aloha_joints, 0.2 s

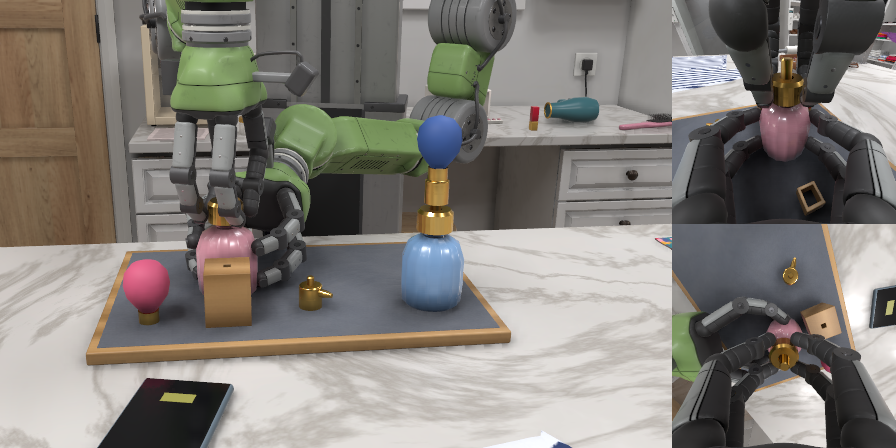R joints -23 19 61 36 114 155 143, 558 2 98, -1 0 -100, 99 -11 -1, 16, tips 19 -16 146, 18 15 146, -18 14 145, -18 -14 145. L joints -37 -24 27 98 -39 -46 154, 550 5 45, 96 -10 -25, -10 -99 0, 49, tips 18 33 146, 18 -32 146, -18 -32 146, -18 33 146. Torso joints 721. Base. Camera 1190 195 297, -94 -13 -31, -14 99 1
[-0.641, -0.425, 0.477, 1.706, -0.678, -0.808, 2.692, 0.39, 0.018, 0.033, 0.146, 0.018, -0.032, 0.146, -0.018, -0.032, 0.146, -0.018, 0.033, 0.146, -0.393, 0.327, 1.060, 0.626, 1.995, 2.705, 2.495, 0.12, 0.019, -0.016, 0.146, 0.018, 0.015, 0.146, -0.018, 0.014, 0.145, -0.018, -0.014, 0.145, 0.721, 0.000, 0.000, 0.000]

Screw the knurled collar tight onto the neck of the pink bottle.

[-0.641, -0.414, 0.460, 1.714, -0.677, -0.811, 2.691, 0.28, 0.018, 0.011, 0.140, 0.019, 0.002, 0.134, -0.017, 0.001, 0.134, -0.017, 0.000, 0.135, -0.393, 0.322, 1.104, 0.565, 2.041, 2.651, 2.384, 0.20, 0.018, -0.020, 0.147, 0.018, 0.021, 0.147, -0.018, 0.021, 0.147, -0.018, -0.022, 0.147, 0.721, 0.000, 0.000, 0.000]
